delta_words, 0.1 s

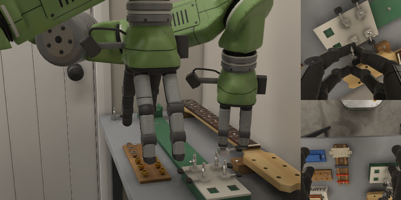R -1 167 477, 0 100 0, -24 0 97, 126, tips 18 -74 147, 18 74 147, -18 74 147, -18 -74 147. L 158 243 645, 4 98 19, 23 -20 95, 3, tips 19 10 147, 18 -8 147, -18 -5 146, -18 6 146. Base. Camera 1222, 0 24 97, 100 0 0

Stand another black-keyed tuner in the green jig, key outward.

R right 0 L right 16 down 24 near 27 tipright 1 close 3t500490496i500516493m500512494r500489494 B500500500
